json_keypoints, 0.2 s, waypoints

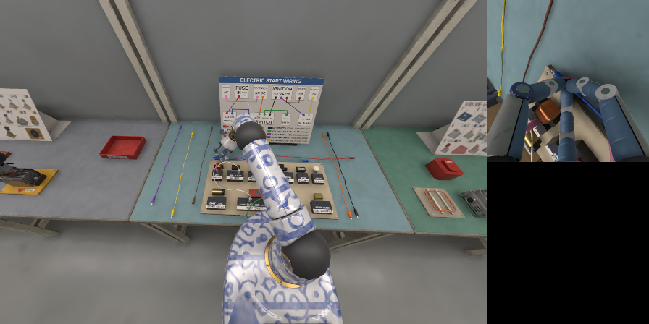R 570 287 22, -24 54 -80, 0 -83 -56, 2, tips 0 -13 146, 6 2 144, -8 3 145. Base. Head 0 55. Camera 13 151 770, 57 0 -82, 0 -100 0
{"arm": {"points": [599.4, 221.3, 118.5, 570.5, 296.0, 28.4, 570.4, 277.4, 15.9], "thumb": [0.0, -12.7, 145.5], "index": [5.7, 2.2, 143.9], "middle": [-8.4, 2.8, 144.8]}, "base": [0.0, 0.0, 0.000], "head": [0.000, 0.960]}

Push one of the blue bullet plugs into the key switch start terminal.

{"arm": {"points": [597.8, 221.7, 136.3, 569.0, 297.4, 46.9, 568.9, 277.1, 33.1], "thumb": [0.0, -13.8, 146.7], "index": [-6.5, -1.3, 136.3], "middle": [-7.8, 6.2, 145.9]}, "base": [-0.1, 0.0, 0.000]}
